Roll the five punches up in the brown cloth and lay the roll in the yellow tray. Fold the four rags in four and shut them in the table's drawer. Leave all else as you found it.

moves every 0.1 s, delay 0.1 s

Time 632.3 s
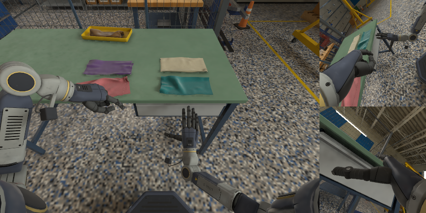C552 R531656346499535594500406535096t607500579i526638603m504651605r482642600l466617592e584625244 L452601323505600502414506449000t533422595i528390621m506460564r490462559l478463554e396605266 E500552

R501501492487500500500e519490501
R501501492487500500500i501504496e518490504
R500500493487500500500e517491504
R500500493488500500500i501504496e513492501
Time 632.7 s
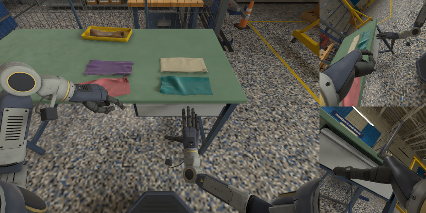C552 R531657343499553585500415553096t607500579i526640601m504651605r482642600l466618591e592621245 L452601323505600502414506449000t533422595i528390621m506460564r490462559l478463554e396606266 E500552

R500500493488500500500i500503496e511493501
R500500493487500499500i500501498e512492504
R500501493487499499500i500499501
R501501493488500500500i500498502
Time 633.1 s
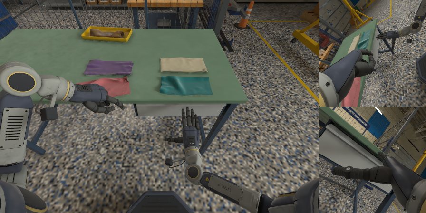C552 R531658339500570572499428570096t607500579i527643597m504651605r482642600l466618591e597618246 L452601323505600502414506449000t533422595i528390621m506460564r490462559l478463554e396606266 E500552

R501501493488500500500
R500500494489500500500
R500500495491500500500
R500500496493500500500 L500499499
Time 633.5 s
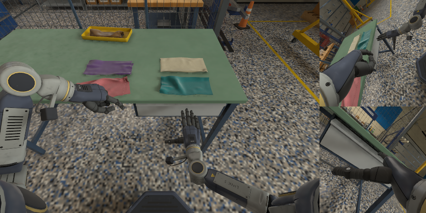C552 R531659336500580560499440580096t607500579i526641599m504651605r482642600l466618591e598617245 L452601323505600502414506449000t533422595i528390621m506460564r490462559l478463554e396606266 E500552

R501500497496500500500
hold
hold
hold
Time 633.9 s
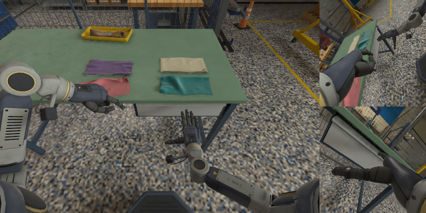C552 R531659335500583556499444583096t607500579i526641599m504648607r482642600l466618591e599617244 L452601323505600502414506449000t533422595i528390621m506460564r490462559l478463554e396605266 E500552

hold
Rm500497502
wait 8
R500499501501500500500
R500499503
R500499505502500500500
R500498506503500500500
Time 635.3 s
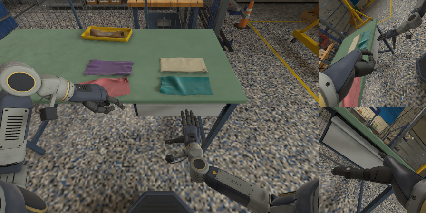C552 R531659337500582557499443582096t607500579i526641599m504648607r482642600l466618591e598617245 L452601323505600502414506449000t533422595i528390621m506460564r490462559l478463554e396605266 E500552

R500498506504500500500
R500498507504500500500
R500498507504500500500
R500498507503500500500
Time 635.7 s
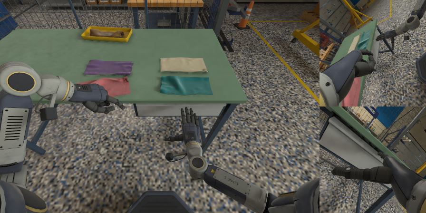C552 R531658340500579562499438579096t607500579i526641599m504648607r482642600l466618591e596618245 L452601323505600502414506449000t533422595i528390621m506460564r490462559l478463554e396605266 E500552

R500499507502500500500
R500498507502500501500
R501499507
R501499507
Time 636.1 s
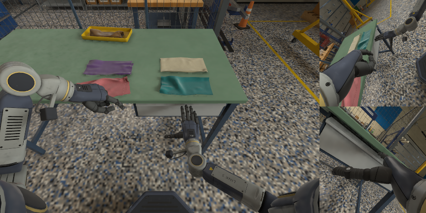C552 R531658344499577564499436577096t607500579i526641599m504648607r482642600l466618591e595619246 L452601323505600502414506449000t533422595i528390621m506460564r490462559l478463554e396605266 E500552

R500499507e493504499
R500499507
R500499505
R500499503
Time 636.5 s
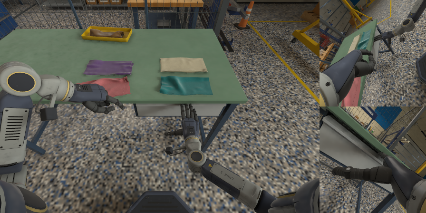C552 R531658347499577564499436577096t607500579i526641599m504647607r482642600l466618591e593621246 L452601323505600502414506449000t533422595i528390621m506460564r490462559l478463554e396606266 E500552

R500499502m501501500
Rm501500501
hold
Rm501501499
Rm500501499
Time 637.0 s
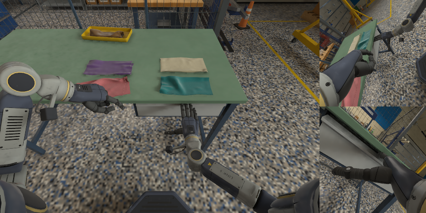C552 R531658348499577564500436577096t607500579i526641599m505647608r482642600l466618591e592621246 L452601323505600502414506449000t533422595i528390621m506460564r490462559l478463554e396606266 E500552

hold
R501499501m499502498
R501499503m499502497
R500499503m498503496
R500498502m498504495
R500497503m499506493
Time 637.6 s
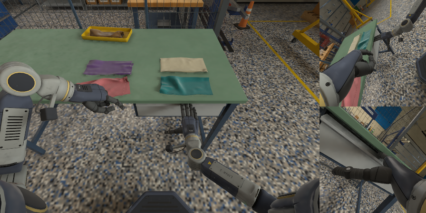C552 R531658349499577564500436577096t607500579i526641599m503646609r482642600l466618591e592621246 L452601323505600502414506449000t533422595i528390621m506460564r490462559l478463554e396606266 E500552

R501497504m501508492
R501497504m503509491
R501496503m504508491r501501499
R501496503m504509490
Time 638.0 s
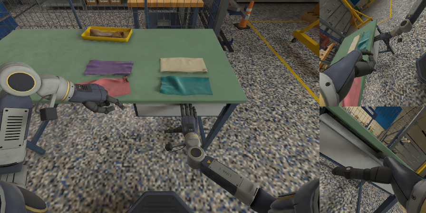C552 R531658350499577564500436577096t607500579i526641599m504647608r483642600l466618591e591622247 L452601323505600502414506449000t533422595i528390621m506460564r490462559l478463554e396605266 E500552

R501496503500500499500m504509490r501501500
Rm504509491r500500501
Rm503509490r499500501
Rm501509490r499500500
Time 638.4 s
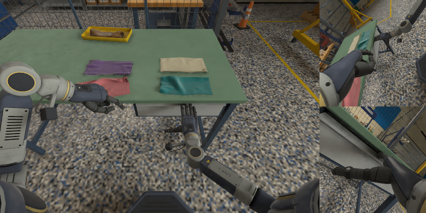C552 R531658351499577564500436577096t607500579i527641599m506648608r483643600l466618591e590622247 L452601323505600502414506449000t533422595i528390621m506460564r490462559l478463554e396605266 E500552

Rm499506493r499502497
R500496502i499501500m498504495r500504495
R500496504i499500501m497504495
R500496506i499500500m497504494
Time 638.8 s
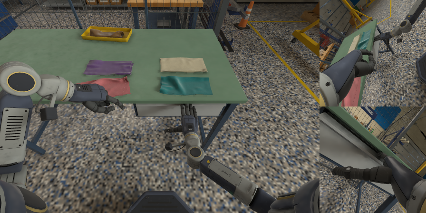C552 R531658351499576565500435576096t607500579i526642599m504647608r483644599l466618591e590622247 L452601323505600502414506449000t533422595i528390621m506460564r490462559l478463554e396606266 E500552

R501496507i500499500m499504494
R502496508i501502497m501504495r499504495
R503496509m505505493
Ri501504495m508507492r500504495
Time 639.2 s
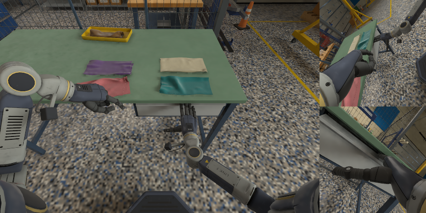C551 R530658353498574567500433574096t607500579i526640601m501645610r482644599l466618591e589623248 L452601323505600503414506449000t533422595i528390621m506460564r490462559l478463554e396605267 E500552

R504495508i501504495m510508491
Rm510509489
Rm510510489
R503495506i500504495m510510488
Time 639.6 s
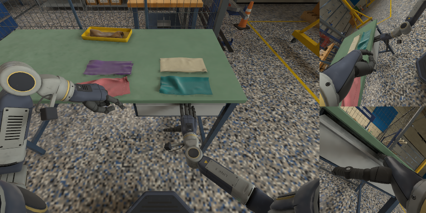C551 R530658353498574568501432574096t607500579i526641600m503646609r484644599l466618591e588623247 L452601323505600503414506449000t533422595i528390621m506460564r490462559l478463554e396605267 E500552

R503495503m510510489r497503495
R503496500495499497500i500503496m510510489r496503495
R502498495497499498500r495503495
R500498491m506506492r495503496
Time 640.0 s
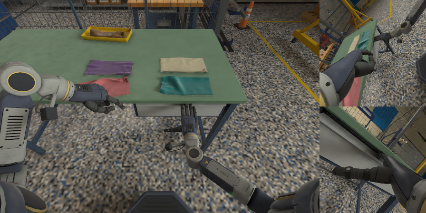C552 R531659350499575566501434575096t607500579i526642599m511652604r480644598l466618591e590622246 L452601323505600502414505449000t533422595i528390621m506460564r490462559l478463554e396605266 E500552

R499498487499499498500m499504495r497502497
R500499486501499498500m491504495r502500500
R501500488502499499500m490503496r504498503
R501501491m490501497r504498503
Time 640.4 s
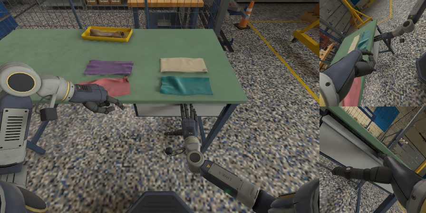C552 R531659347499575567499433575096t607500579i526642599m504652604r481644597l466618591e593621246 L452601323505600502414506449000t533422595i528390621m506460564r490462559l478463554e396606266 E500552

R500501495m491498500
Rm495495505
Rm502495506
Rm506498504
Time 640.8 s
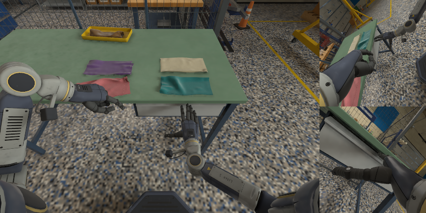C552 R531659345499574567499433574096t607500579i526642599m499647607r483643599l466618591e594620246 L452601323505600502414506449000t533422595i528390621m506460564r490462559l478463554e396606266 E500552

R501500499m506493506l501497503
Rm504489509l503498503
Rm502488509l502497503
Rm500488508l499491507
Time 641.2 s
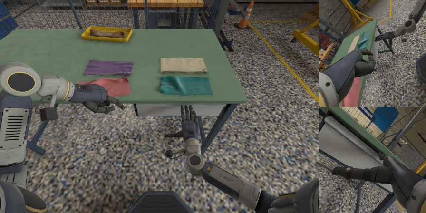C552 R531659345499574567499433574096t607500579i526642599m504636617r483643599l468615594e594620246 L452601323505600502414506449000t533422595i528390621m506460564r490462559l478463554e396606266 E500552

Rm499487507l498491507
Rm497487507l499491507
Rm499487506l499490506
Rm500486505l500490506
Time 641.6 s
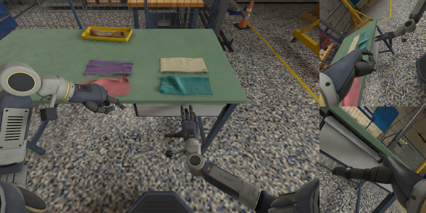C552 R531659345499574567499433574096t607500579i526642599m502619625r483643599l466601604e594620246 L452601323505600502414506449000t533422595i528390621m506460564r490462559l478463554e396606266 E500552

Rm501486504l501490505
Rm501486503l502489505
Rm501486503l502489504
Rm501486502l502489503
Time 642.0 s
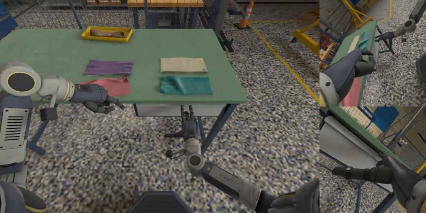C552 R531659345499574567499433574096t607500579i526642599m503601630r483643599l468588610e594620246 L452601323505600502414506449000t533422595i528390621m506460564r490462559l478463554e396606266 E500552

Rm500486501l503489503
Rm500486500l503489502
R500499500501500500500m500486499l504489501
Rm501486499l504489501
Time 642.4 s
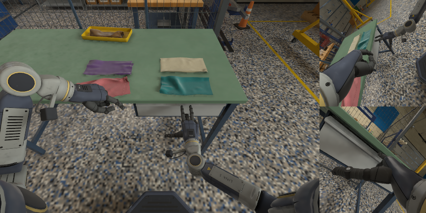C552 R531659346499574567499433574096t607500579i526642599m503585630r483643599l472575612e594620246 L452601323505600502414506449000t533422595i528390621m506460564r490462559l478463554e396606266 E500552

R500500501501500500500m501487498l505490500
Rm501487497l505490500
R500499501501500500500m500487496l505490499
R500499501m500487496l505490499
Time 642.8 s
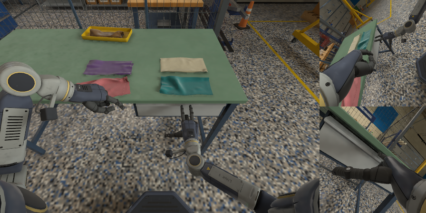C552 R531659346499573568499432573090t607500579i526642598m504568627r483643599l474562612e593620246 L452601323505600502414506449000t533422595i528390621m506460564r490462559l478463554e396606266 E500552

R500500501501500500500m500488495l505492499
R500500501502500500500m500488494l505497499
Rm501489494l505501500
R500499501m501489493l505500500
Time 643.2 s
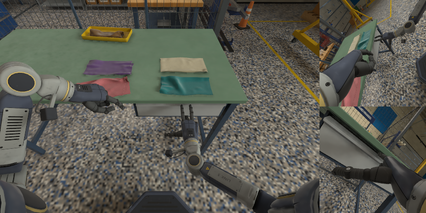C552 R531659347499572569499431572082t607500579i526643598m504553620r483643599l474557612e593621247 L452601323505600502414506449000t533422595i528390621m506460564r490462559l478463554e396606266 E500552

Rm501490493l505500500
Rm500490492
Rm499491492l505500500
Rm498491491l504502500
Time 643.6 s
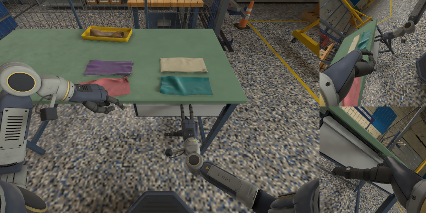C552 R531659347499572569499431572076t607500579i526643598m505540610r483643599l474556611e593621247 L452601323505600502414506449000t533422595i528390621m506460564r490462559l478463554e396606266 E500552

Rm501492491l505502500
Rm501494492l505499499
Rm501497494l505499499
Rm500499495l505498499
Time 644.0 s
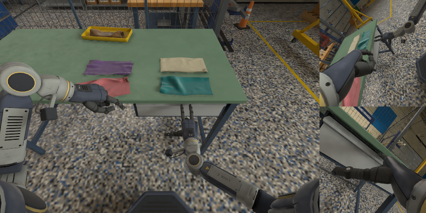C552 R531659347499572569499431572072t607500579i526643598m505531599r483643599l474556611e593621247 L452601323505600502414506449000t533422595i528390621m506460564r490462559l478463554e396606266 E500552

Rm500500496l505497499
Rm500500496
Rm500500496l505499499
Rm500500496l505502500
Rm500500496l505501500
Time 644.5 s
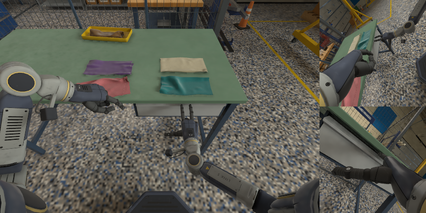C552 R531659347499572569499431572072t607500579i526643598m505531593r483643599l474555611e593621247 L452601323505600502414506449000t533422595i528390621m506460564r490462559l478463554e396606266 E500552

Rm500500496l505499499
Rm500500496l505501500
Rm500501496l504504500
Rm500501496
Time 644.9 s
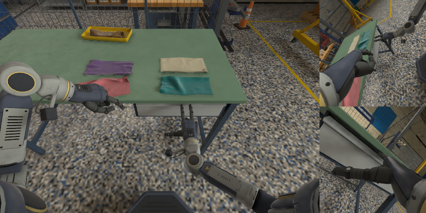C552 R531659347499572569499431572072t607500579i526643598m505532588r483643599l474555611e593621247 L452601323505600502414506449000t533422595i528390621m506460564r490462559l478463554e396606266 E500552

Rm500501496
Rm500501496
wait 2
R501499500
R501499502
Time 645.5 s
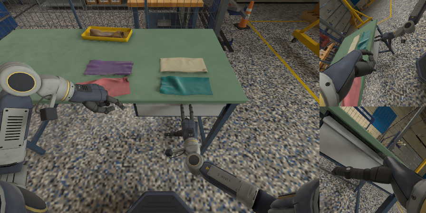C552 R531659348499572569499431572073t607500579i526643598m505533582r483643599l474556612e593621247 L452601323505600502414506449000t533422595i528390621m506460564r490462559l478463554e396606266 E500552

R500499503e495503498
R500499504
R501499504
R500499503
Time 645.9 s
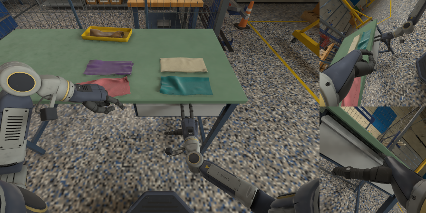C552 R531659349499572569499431572073t607500579i526643598m505533582r483643599l474556611e591622246 L452601323505600502414506449000t533422595i528390621m506460564r490462559l478463554e396606266 E500552

R500499503l504503500
R500499503
Ri500501498l504502500
Rl505499500
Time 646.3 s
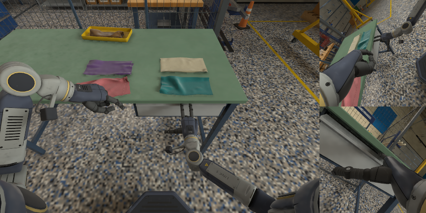C552 R531659351499572569499431572073t607500579i526643598m505533582r483643599l474558612e590622246 L452601323505600502414506449000t533422595i528390621m506460564r490462559l478463554e396606266 E500552

Rl505498499
Rl505499500
Ri501503496l504502500
R501499500l505501500
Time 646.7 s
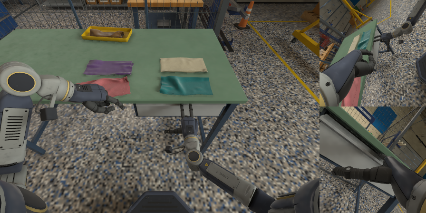C552 R531659351499572569499431572072t607500579i526642599m505533582r483643599l474557612e590622247 L452601323505600502414506449000t533422595i528390621m506460564r490462559l478463554e396606266 E500552

R501499501l505497499
R500499502l505498499
R500499503l505498499
R500498503r499501499l505501500
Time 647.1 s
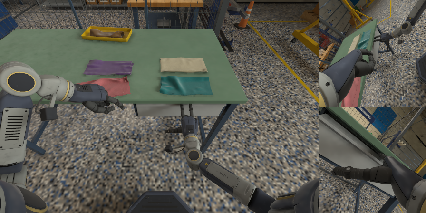C552 R531659352499572569499431572072t607500579i527642599m505533582r483642601l474555611e590623247 L452601323505600502414506449000t533422595i528390621m506460564r490462559l478463554e396606266 E500552

R500498503l504503500
R500498503r499503497l505502500
R500499503r500504495l505499500
R501499503r501505494
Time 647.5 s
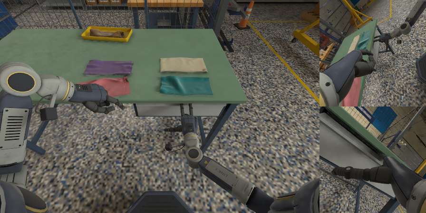C552 R531659353499572569499431572072t607500579i527642599m505533582r482642601l474557612e589623247 L452601323505600502414506449000t533422595i528390621m506460564r490462559l478463554e396605266 E500552

R501498502r501505494l505500500
Rr501506493l504502500
Rr501506493
Rr501506493l505499499
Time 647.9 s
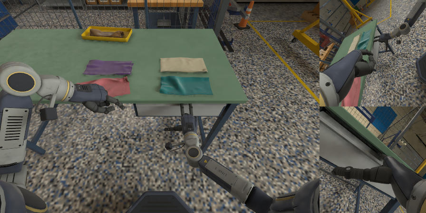C552 R531659354499572569500431572072t607500579i527642599m505533582r483644599l474557612e588623247 L452601323505600502414506449000t533422595i528390621m506460564r490462559l478463554e396605266 E500552

Rr500506493
Rr499505494l505498499
R500498500r499503495l505497499
R500498501r498503495
R500498502r498503495l505499499
R500497503l505502500
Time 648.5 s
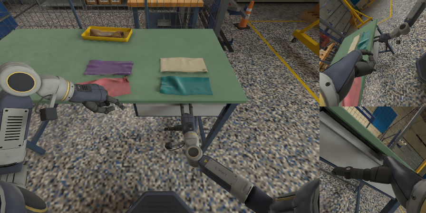C552 R531659355499572569500431572072t607500579i527642599m505533582r482642600l475554611e588623247 L452601323505600502414506449000t533422595i528390621m506460564r490462559l478463554e396606266 E500552

R501497504r500505494l505501500
Rr502506493
R502497503r504506494l505501500
Rr505505494l504504500
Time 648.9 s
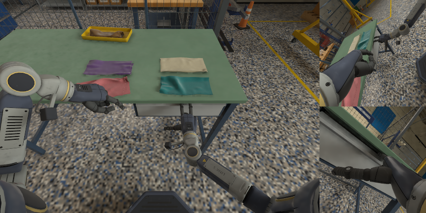C552 R531659356499571570501430571072t607500579i527642598m505533582r482641601l474554611e587624248 L452601323505600502414506449000t533422595i528390621m506460564r490462559l478463554e396605266 E500552

Rr505506494l504503500
Ri500504495r504506493l505499499
Ri499504495r502506492
R500498501r499504495
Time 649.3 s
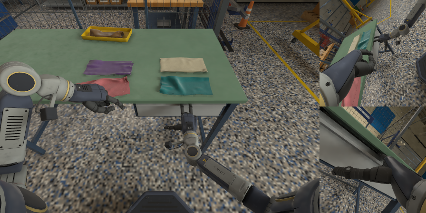C552 R531659356499571570501430571073t607500579i527643599m505533582r485644599l474557612e587624248 L452601323505600502414506449000t533422595i528390621m506460564r490462559l478463554e396606266 E500552

R500498502i499504495r497504495l505498499
R500498502r494503495l505497499
R501498502i501503495r493503495
R501498503i503503495r493503495l505500499
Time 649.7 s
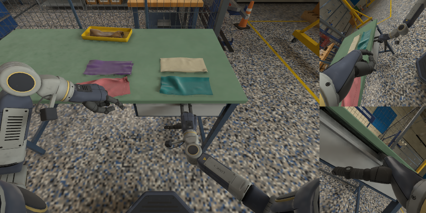C552 R531659357499572569499431572073t607500579i525643597m505533582r482644599l475554611e586624248 L452601323505600502414506449000t533422595i528390621m506460564r490462559l478463554e396606266 E500552

R502497503i505503495r495502496l505502500
Ri506500499r497501497l505501500
R502495502i508499501r499500499l505499499
Ri509497503r500499501l505500499
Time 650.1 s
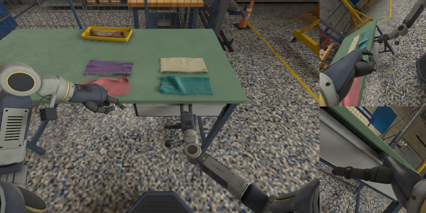C552 R531660358499571570499430571073t607500579i525643597m505533582r481644598l474555611e586624248 L452601323505600502414506449000t533422595i528390621m506460564r490462559l478463554e396605266 E500552

Ri509496505r501498503l505499499
Ri507496505r500498503l505498499
R501497502i504496504r499499501
R501499503i497499501r499502498
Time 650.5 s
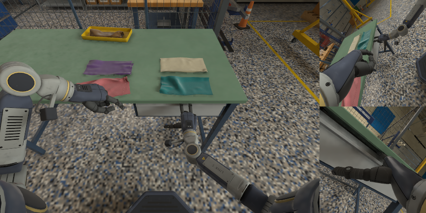C552 R531658358499570571500429570071t607500579i532640601m505533582r483640603l474554611e586625249 L452601323505600502414506450000t533422595i528390621m506460564r490462559l478463554e396606266 E500552

R501500504i491503496r499504495l505500499
R501500505i491504495
R502499506i491504495r501504495l505500499
R503498506i491504494r505504495l505498499
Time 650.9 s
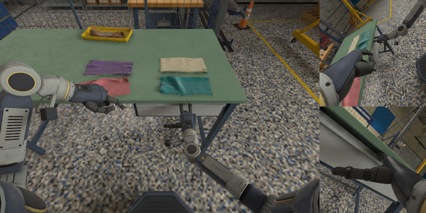C552 R530659359499570572500428570071t607500579i528640600m505533582r480642601l474553611e585625249 L452601323505600502414506449000t533422595i528390621m506460564r490462559l478463554e396605266 E500552

R504497506i491505493r508504495
Ri492506492r509504494
Rr509504494l505500499
Rr509505494
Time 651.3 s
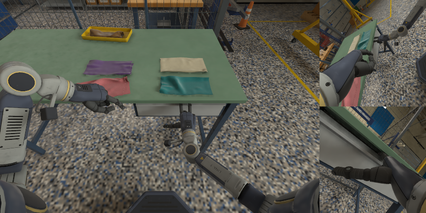C552 R530659359499569572500428569072t607500579i526641599m505533582r479642599l475552611e584625249 L452601323505600502414506449000t533422595i528390621m506460564r490462559l478463554e396605266 E500552

Ri492503496r510504496l505500499
R505495504i492501499r510502498l506498499
R505496504i492500500r510502499
R505498504l505499499
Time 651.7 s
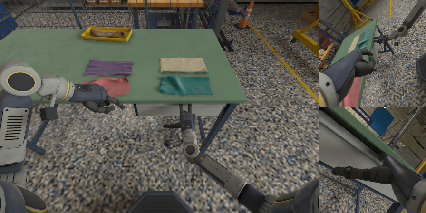C552 R530659359499569572501428569071t607500579i525640601m505533582r480641602l475552611e584625249 L452601323505600503414506449000t533422595i528390621m506460564r490462559l478463554e396606267 E500552

R504501503i495502497r510504495l505502500
Ri496505494l505502500
R504503503i498506492r510504495
Ri499507491r509504495l505502500
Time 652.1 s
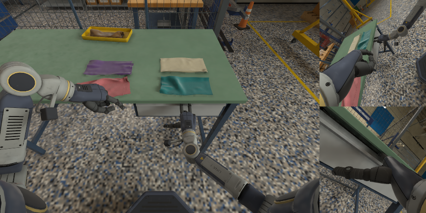C552 R531659359500569572500428569072t607500579i525641600m505533582r483643600l475554611e584625249 L452601323505600502414506449000t533422595i528390621m506460564r490462559l478463554e396606267 E500552

Ri499507491r508504495l505503500
R502500503i498506493r506504495l505502500
Ri497504496r504504495l505501500
Ri497502498r502504495
